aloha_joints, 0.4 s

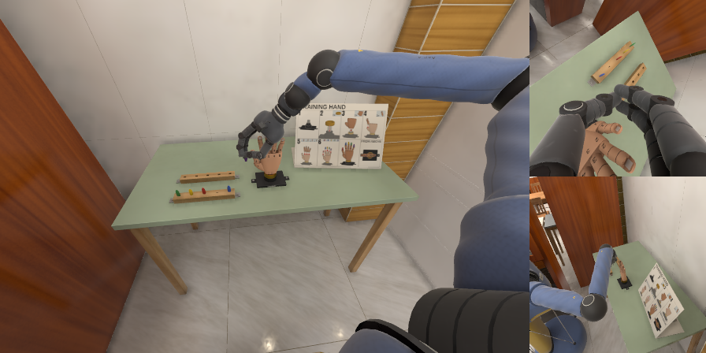R joints 114 60 -104 122 -49 15 126, 712 -151 191, 24 59 -77, 74 40 54, 0, tips 0 -5 174, 15 3 175, -15 7 177. Torso joints 496. Base. Head -18 39. Camera 136 -33 562, 73 -24 -64, -32 -95 0
[1.988, 1.041, -1.811, 2.131, -0.854, 0.257, 2.198, 0.00, 0.000, -0.005, 0.174, 0.015, 0.003, 0.175, -0.015, 0.007, 0.177, 0.496, 0.000, 0.000, 0.000, -0.322, 0.685]

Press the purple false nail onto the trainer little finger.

[2.084, 1.143, -1.794, 2.080, -0.962, 0.388, 2.070, 0.00, 0.000, 0.018, 0.159, 0.015, -0.013, 0.166, -0.015, -0.015, 0.165, 0.496, 0.000, 0.000, 0.000, -0.320, 0.685]
